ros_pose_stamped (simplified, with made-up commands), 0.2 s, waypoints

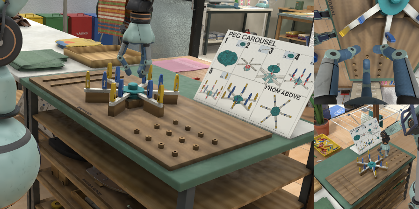R 421 26 1001, 0 0 -100, 86 -52 0, 31, tips 0 -23 147, 21 12 147, -21 12 147. Base. Camera -295 -907 1302, 62 71 -32, 77 -63 8
pose: {position: {x: 0.4209, y: 0.0260, z: 1.0014}, orientation: {x: -0.871, y: -0.492, z: -0.003, w: 0.001}}
gripper: {position: 0.0312}
thumb: {thumb_x: 0.0000, thumb_y: -0.0233, thumb_z: 0.1466}
index: {index_x: 0.0206, index_y: 0.0117, index_z: 0.1465}
middle: {middle_x: -0.0208, middle_y: 0.0117, middle_z: 0.1465}
base: {forward: 0.0000, left: 0.0000, turn_left: 0.000}

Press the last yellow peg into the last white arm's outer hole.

pose: {position: {x: 0.4534, y: 0.0065, z: 1.0008}, orientation: {x: -0.797, y: -0.603, z: -0.005, w: -0.003}}
gripper: {position: 0.0311}
thumb: {thumb_x: 0.0000, thumb_y: -0.0230, thumb_z: 0.1462}
index: {index_x: 0.0206, index_y: 0.0118, index_z: 0.1465}
middle: {middle_x: -0.0206, middle_y: 0.0117, middle_z: 0.1466}
base: {forward: -0.0001, left: 0.0000, turn_left: 0.000}
